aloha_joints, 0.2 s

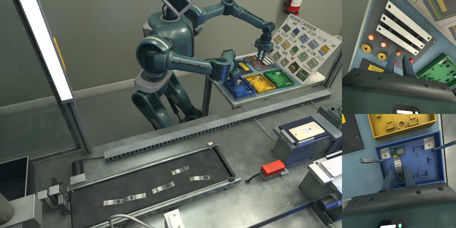R joints 92 -1 -107 99 -109 61 61, 384 131 13, 24 25 -94, 72 -70 0, 26. L joints 92 68 -105 82 93 -77 -100, 476 454 22, 1 -1 -100, 91 -42 1, 20. Torso joints 346. Base. Camera 555 -1099 894, -31 65 -69, 90 43 -1
[1.604, 1.180, -1.826, 1.436, 1.619, -1.342, -1.751, 0.18, 1.601, -0.014, -1.875, 1.720, -1.909, 1.072, 1.062, 0.24, 0.346, 0.000, 0.000, 0.000]

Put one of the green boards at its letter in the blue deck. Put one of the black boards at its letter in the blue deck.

[1.604, 1.180, -1.826, 1.436, 1.619, -1.342, -1.751, 0.18, 1.650, -0.001, -1.823, 1.743, -1.851, 1.116, 1.053, 0.24, 0.346, 0.000, 0.000, 0.000]
